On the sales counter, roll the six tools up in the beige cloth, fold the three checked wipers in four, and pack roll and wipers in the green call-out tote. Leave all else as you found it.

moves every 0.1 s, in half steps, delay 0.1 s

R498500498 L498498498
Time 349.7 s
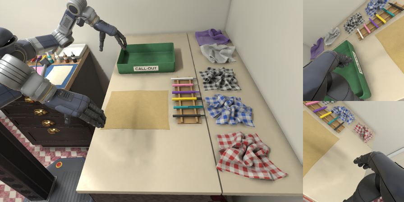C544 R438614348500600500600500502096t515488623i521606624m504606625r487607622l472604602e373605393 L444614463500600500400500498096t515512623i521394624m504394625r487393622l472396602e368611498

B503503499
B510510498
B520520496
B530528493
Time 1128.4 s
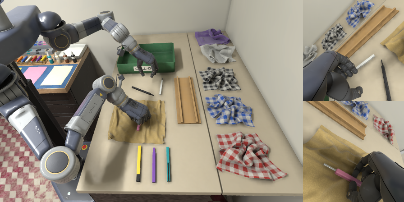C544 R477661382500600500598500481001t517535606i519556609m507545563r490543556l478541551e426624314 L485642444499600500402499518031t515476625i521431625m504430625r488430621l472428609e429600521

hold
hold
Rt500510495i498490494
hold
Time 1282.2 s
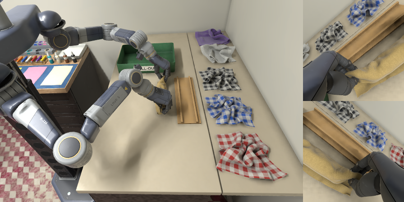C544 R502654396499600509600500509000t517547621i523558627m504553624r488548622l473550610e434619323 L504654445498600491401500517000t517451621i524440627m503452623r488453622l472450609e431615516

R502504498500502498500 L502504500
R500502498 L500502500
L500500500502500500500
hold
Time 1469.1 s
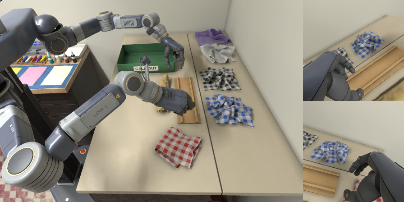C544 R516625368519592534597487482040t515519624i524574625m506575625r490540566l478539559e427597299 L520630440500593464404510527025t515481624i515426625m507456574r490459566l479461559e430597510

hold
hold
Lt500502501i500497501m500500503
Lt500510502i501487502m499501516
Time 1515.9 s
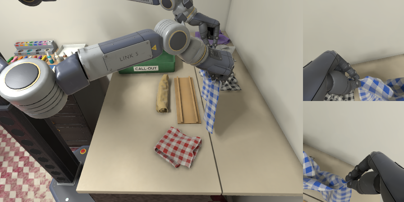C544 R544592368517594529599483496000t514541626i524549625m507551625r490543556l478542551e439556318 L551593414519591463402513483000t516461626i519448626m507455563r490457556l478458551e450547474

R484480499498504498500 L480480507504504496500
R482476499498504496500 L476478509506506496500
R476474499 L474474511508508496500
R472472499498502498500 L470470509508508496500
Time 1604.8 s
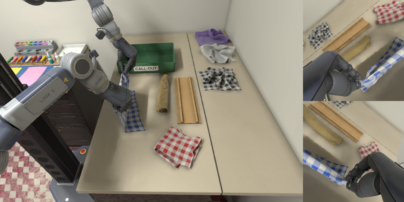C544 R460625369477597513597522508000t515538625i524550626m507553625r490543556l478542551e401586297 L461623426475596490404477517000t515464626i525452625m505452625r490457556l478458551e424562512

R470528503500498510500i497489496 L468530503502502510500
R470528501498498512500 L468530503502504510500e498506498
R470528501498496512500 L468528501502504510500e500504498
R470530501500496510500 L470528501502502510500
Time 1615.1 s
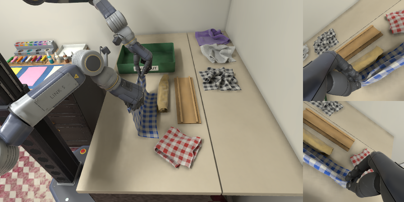C544 R473622369486598515599514501000t515537625i525549625m507553626r490543557l478542551e407584300 L480627424486598488402487514000t515464626i525452625m505451625r490457556l478458551e429564506

R468528501500500510500 L472524501500500508500
R468528503500500510500 L472524501500502510500e498504500
R466528503500500510500 L472526501502502510500
R466528503500498508500 L472524501502502510500
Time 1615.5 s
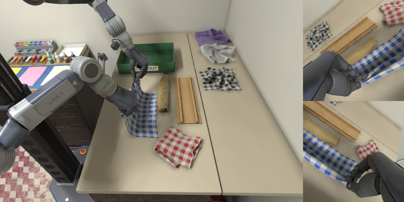C544 R466628369479597514598521501000t515537625i525549625m507553626r490543557l478542551e403587300 L474633425479597489403480514000t515464626i525452625m505451625r490457556l478458551e428566507

R468528503500498508500e486506497 L472524501502502510500
R468528503500500510500e490506500 L472524501502502510500
R466528503500500510500e488510502 L472524501502504510500
R466528503500500510500e486510501 L472524501502504510500
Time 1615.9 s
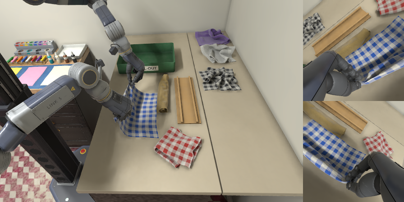C544 R458636370471595514596529502000t515537625i525549625m507553626r490543557l478542551e399590300 L467639425470595491405472516000t515464626i525452625m505451625r490457556l478458551e427569506

R468528503502500510500e486508501 L472524501502502510500
R468530503502500510500 L472524499502502510500
R466528503500500510500 L472524499502502510500
R466528503500500508500 L470524499502504510500
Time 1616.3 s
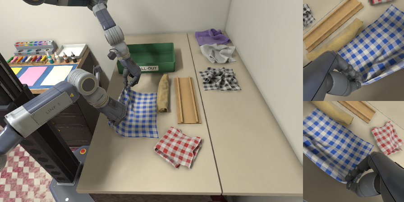C544 R451641370465592515593535502000t515537625i525549625m507553626r490543557l478542551e396592300 L462644425463593492408465517000t515464626i525452625m505451625r490457556l478458551e427570506

R466528503500500508500 L470524501502504510500
R466528503500500510500 L472522501502502510500
R468528503500500510500 L474522501502502508500e502504496
R472524503500500508500 L478520499500502508500
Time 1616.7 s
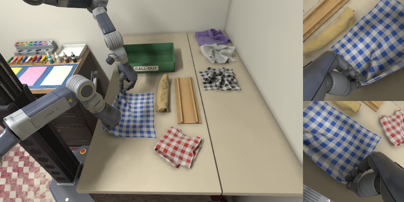C544 R444648371458590515591542502000t515537625i525549625m507553626r490543557l478542551e392594301 L456649425456590494411458519000t515464626i525452625m505451625r490457556l478458551e426573505

R474520503500500508500 L482516499500502506500
R480514501 L486510499502502504500
R488510500500500502500 L490506502
L494502500500500502500
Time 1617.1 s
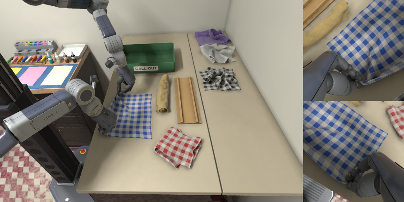C544 R439652371454588514589546502000t515537625i525549625m507553626r490543557l478542551e390595301 L452652425452588495413454520000t515464626i525452625m505452625r490457556l478458551e426574504

R496500502
hold
hold
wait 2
L496498500
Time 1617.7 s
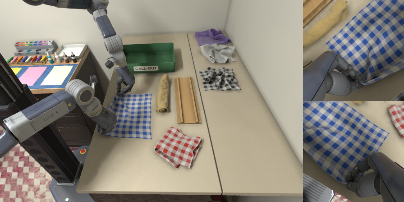C544 R439652371454588514589546502000t515537625i525549625m507553626r490543557l478542551e389595302 L452653425452587495414453520000t515464626i525452625m505452625r490457556l478458551e426574504

R498498502 L496498498
R498498504502498500500 L496498498
L496496498
hold
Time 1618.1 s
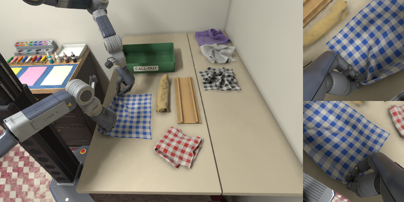C544 R439652372454587515588546503000t515537625i525549625m507553626r490543557l478542551e389596302 L452652424452587495414453520000t515464626i525452625m505451625r490457556l478458551e426574504

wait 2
Rt501509497i498497499m499497498r500499500l500500501 Lt501480493i497506498m501505497r500500501
R498498502t500497499i501511502m499508500r500499502 Lt500496497i500492501m502491500r500501502l500500502
Rt500484500i500522501m499518500r500499505l500499504 L496498500500500498500t500513499i501475502m501479500r500501505l501503505
R498498500498502498500t500479500i500525501m500523500r500498508l501498507 Lt499521499i499474500m500476500r500502505l501502505
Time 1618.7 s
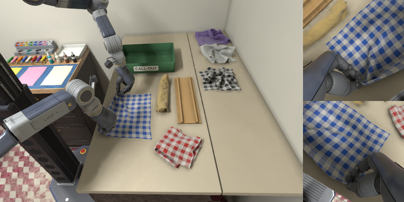C544 R439652372454587515588546503000t515537625i524550626m507554626r490542557l478542552e389596302 L452652424452587495414453520000t516463625i525450626m506449626r490457557l478458551e426574504

R498498500498502496500i499519499l501498506 L496498500500500498500t500523500i499478499m499478500r500501504l500501503
Ri499511498r500499504 Lt500512500m500488500l500500502
R498496500500500498500r500500502 L498498500500500498500m500496500r500500502l500500502
R498496500500500498500r500500501l500500501 L498498500r500500502
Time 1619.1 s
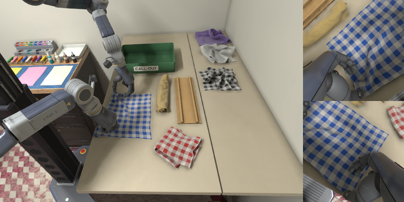C544 R439652372455588514589545502043t515518625i524575626m507576626r490540565l479539559e389596302 L451652424453588495413455520045t515483624i524423625m506423625r490459562l478460556e426574504

R498498500500500496500i500501500 L498498500498498498500r500500502l500500502
L496498500r500500502
R496498500500502498500 L496498500500500498500
R496498500 Lr500501501
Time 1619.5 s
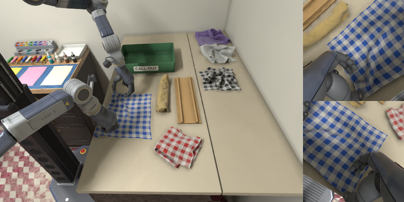C544 R439652372457589515590543502046t515516625i524577626m507577626r490540566l479539560e388596301 L451652424454589494412456519047t515484624i524422625m506423626r490459564l478460559e425574505

R498498500498500498500 L496498500500500498500r500501501l501501501
R498498500498500496500
R496496500 L498498500500500498500
R498494500500500496500 L498498500
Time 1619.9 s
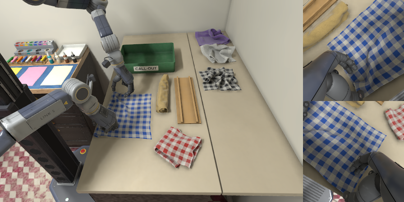C544 R439651372459590514591542501046t515516625i524577626m507577626r490540566l479539560e388596301 L451651424455589494412457519047t515484624i524422625m506423626r490460566l479461560e425574505

R500492500500502494500 L496498500500500498500
R502488500500502490500
R502484500498502488500 L498498500498500498500
R504482500498502488500 L498496500498500496500
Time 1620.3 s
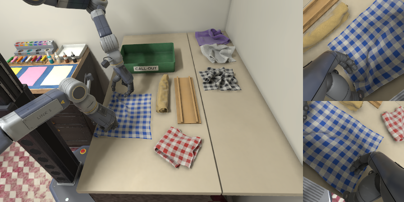C544 R440649372465592515593536500046t515516625i524577626m507577626r490540566l479539560e386595300 L451651424456590494411458519047t515484624i524422625m506423626r490460566l479461560e425575505

R504484500500502488500e498494494 L496494500500498496500
R504484500500500488500 L498490502500498494500
R504484500498500488500 L498488502498496492500
R504484500498502488500 L498486500498496490500
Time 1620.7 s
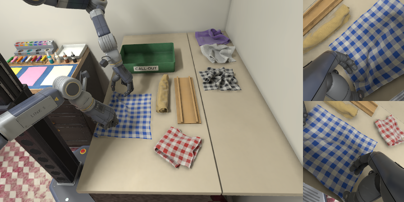C544 R441646372472595515596528499046t515516625i524577626m507577626r490540566l479539560e385594299 L451650424459591493410461519047t515484624i524422625m506423626r490460566l479461560e424575506

R504486500498502488500 L498484500498496488500
R508490498498502490500 L498484502498496488500
R514496499498502490500 L498486500498496488500e494498506
R518500499498502488500 L498486500498496490500
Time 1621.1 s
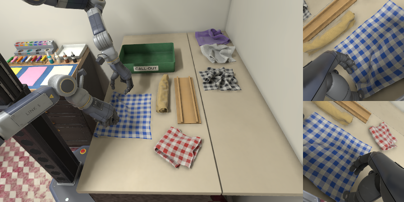C544 R443643372481597514598520497046t515516625i524577626m507577626r490540566l479539560e384594299 L451647424468594491406469516047t515484624i524422625m506423626r490460566l479461560e421575508

R518502499498500488500 L498484500498496490500
R516502499496500490500 L500486500500494488500
R516500499496502490500 L502490498501494484500
R518500499498502490500 L502494496501494480500
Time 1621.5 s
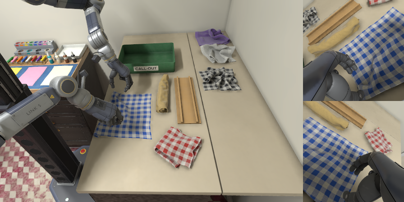C544 R449644371490599512599510496046t515516625i524577626m507577626r490540566l479539560e384595300 L452644424478597489403479512047t515484624i524422625m506423626r490460566l479461560e419576509

R518500499498502488500 L504500496501492478500
R516500499498502488500 L506502494501490476500
R512500498498500492500 L506500494503492480500
R510500500498500494500 L504500496502496488500
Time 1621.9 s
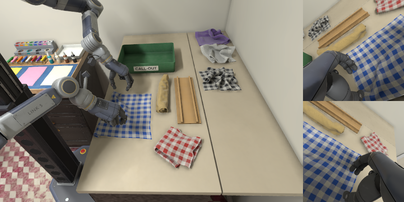C544 R453644371498599511600503495046t515516625i524577626m507577626r490540566l479539560e383596301 L454644423493599489400494507047t515484624i524422625m506423626r490460566l479461560e416581508

L500502498500498494500
L498500500
hold
hold
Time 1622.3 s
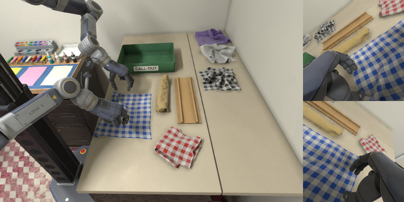C544 R454644371500599510600500495046t515516625i524577626m507577626r490540566l479539560e384596301 L455644422499599489400500504047t515484624i524422625m506423626r490460566l479461560e415583507

R498502500t500504500i500496500m500496500 L498502500t500496500i500504500m500504500
R498506500t500506499i500497499m500497499 L500506500i499502500m500502500
R496512500t500503500i500497500m500497500 L502510498500500498500t500490499i499504500m500505499r500500498l500499498e504500496
R496514500500498498500t500506499i500497500m500497499r500500499 L502514498498498498500t500498500i500501500m500501500r500500501l500499500e502502496
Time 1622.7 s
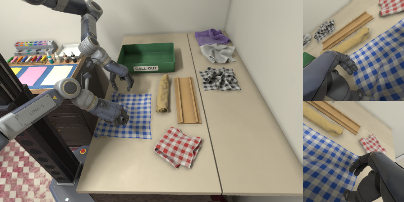C544 R454645371500599510600500495039t515520624i524574625m507574625r490540566l479539560e384597301 L455645422500599490400500504041t515481625i524425625m506425626r490460566l479461560e415583506

R498514500t500499500i500499500m500499500r500499500 L502516498t500493499i500504500m500505499r500500499l500500499
R498514500502498498500t500499500r500499500 L502514500500498498500t500503500i500501500m500499500r500500501l500500501
R496516502i500501500m500501500r500500501 L502514498m500499500
R496516500 L504514498498498498500i500499500
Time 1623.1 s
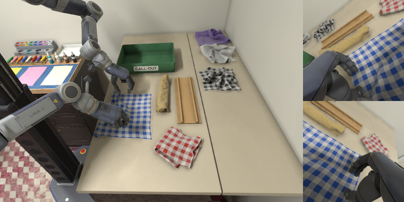C544 R454649371501599511600499497037t515521624i524573625m507573625r490540566l479539560e382596301 L456648422501599489400501503034t515477624i523427625m506428625r490460565l479461559e415585505

R498514502500498498500r500501500 L504514498
R498514502 L502514500
R498514500502498500500 L500514500500498498500
R498514500502498500500 L500514498
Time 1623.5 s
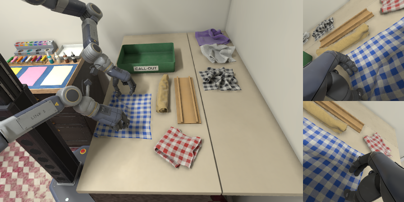C544 R454653372501599512600499498038t515520624i524573625m507573625r490540566l479539560e381597301 L457652422502599488400502502038t515480624i523427625m506426625r490460566l478461559e414587504

R496510500 L498512500
R496506500 L496510500
R498506500 L494510502
R498506502 L492510502
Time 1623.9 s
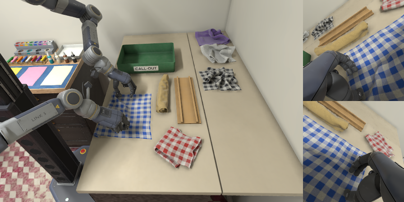C544 R454655372502599512600499498038t515520624i524573625m507573625r490540566l479539560e381597301 L457655421502599488400503501038t515480624i523427625m506426625r490460566l478461559e413588504

R498504502 L492508502
R498504500 L492504500
R498506500 L492502500
R498506500 L492502500
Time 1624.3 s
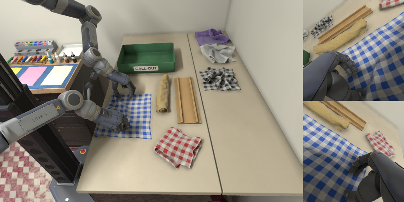C544 R454656372502599512600499498038t515520624i524573625m507573625r490540566l479539560e381597301 L456656421502599488400503501038t515480624i523427625m506426625r490460566l478461559e413589504

R498504500 L492502502
R498504500 L494504502
R498504500
hold
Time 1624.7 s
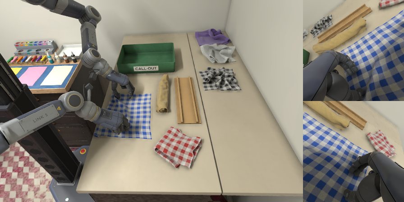C544 R454657372502599512600499498038t515520624i524573625m507573625r490540566l479539560e381597302 L455657422502599488400503501038t515480624i523427625m506426625r490460566l478461559e412589504

L498500500
R498500500
hold
Lt500500501
hold
R498502502 L498504500
R498506502m499500501 L498506500
R498508502
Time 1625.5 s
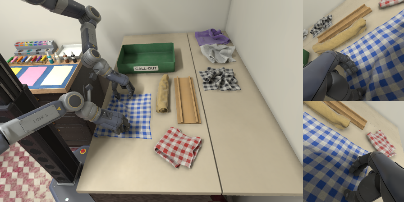C544 R454658372502599512600498498038t515520624i524573625m506573625r490540566l479539560e381597302 L455657422502599488400502501038t515479625i523427625m506426625r490460566l478461559e412589504

Lt500501500
R498506500m500501501
Lt500502500
hold
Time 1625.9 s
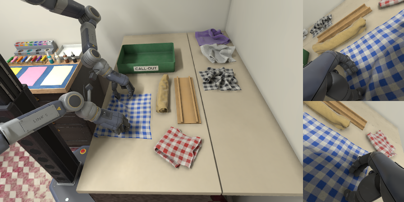C544 R454657372502599512600498498038t515520624i524573625m506573625r490540566l479539560e381598302 L455657421502599488400502501037t515479625i523427625m506426625r490460566l478461559e412589504

Rt501501500 Lt500502500
hold
Rm500502501
hold
L498504500
hold
Lt500502500
R498504500 L498506500500500500500
Rm501502502
R498506500500500502500 L498504500500500502500
Rm501503502
